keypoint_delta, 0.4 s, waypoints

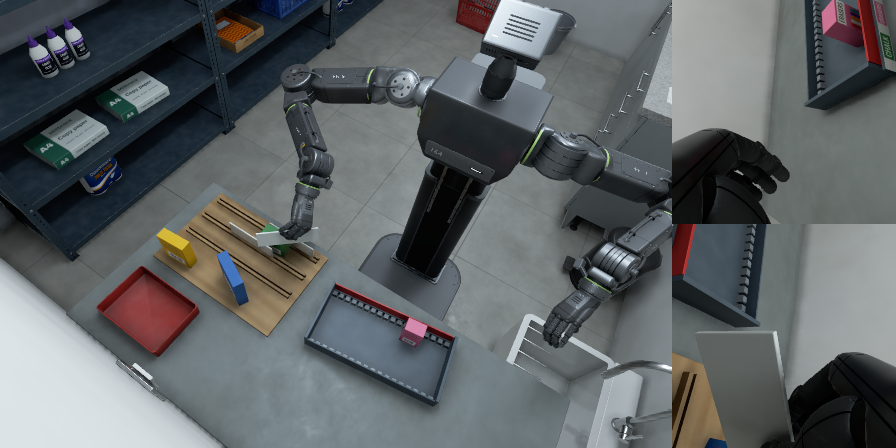R -67 927 591, -59 79 -18, 29 1 -96, 0, tips 13 32 105, 18 45 106, 3 44 105, -11 42 102, -24 41 91. L 586 905 325, 15 86 -48, 95 2 32, 65, tips 12 0 105, 18 -78 105, 3 -78 106, -10 -78 102, -23 -79 90. Base. Camera 1121, 5 83 56, 100 -6 0

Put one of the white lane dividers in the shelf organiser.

R559502448520500446533500453t499512496i499491497m500499500r500498499l500501500 L500500500505500502496500499t500501500i500500500m500500500r500500500l500500500
